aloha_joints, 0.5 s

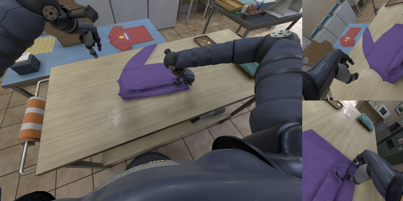R joints 91 45 -113 104 67 -100 152, 494 -311 881, 0 0 -100, 1 -100 0, 19, tips 15 23 124, 15 71 125, 6 43 74, -10 40 66, -21 39 60. L joints 84 33 -64 100 63 -85 41, 586 90 1102, 0 0 -100, -94 34 0, 18, tips 15 -24 125, 15 -70 126, 7 -44 75, -10 -40 66, -22 -39 60. Torso joints 698. Base. Head -15 58. Camera 117 -18 1395, 51 -14 -85, -26 -97 0
[1.464, 0.584, -1.119, 1.748, 1.104, -1.488, 0.715, 0.19, 0.015, -0.024, 0.125, 0.015, -0.070, 0.126, 0.007, -0.044, 0.075, -0.010, -0.040, 0.066, -0.022, -0.039, 0.060, 1.583, 0.785, -1.972, 1.815, 1.164, -1.754, 2.645, 0.20, 0.015, 0.023, 0.124, 0.015, 0.071, 0.125, 0.006, 0.043, 0.074, -0.010, 0.040, 0.066, -0.021, 0.039, 0.060, 0.698, 0.000, 0.000, 0.000, -0.261, 1.013]

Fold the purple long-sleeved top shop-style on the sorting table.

[1.463, 0.583, -1.119, 1.746, 1.103, -1.488, 0.714, 0.19, 0.015, -0.024, 0.125, 0.015, -0.070, 0.126, 0.007, -0.044, 0.075, -0.010, -0.040, 0.066, -0.021, -0.039, 0.059, 1.698, 0.823, -1.966, 1.898, 1.176, -1.790, 2.519, 0.20, 0.015, 0.023, 0.124, 0.015, 0.071, 0.125, 0.006, 0.043, 0.075, -0.010, 0.040, 0.066, -0.021, 0.039, 0.060, 0.698, 0.000, 0.000, 0.000, -0.262, 1.013]
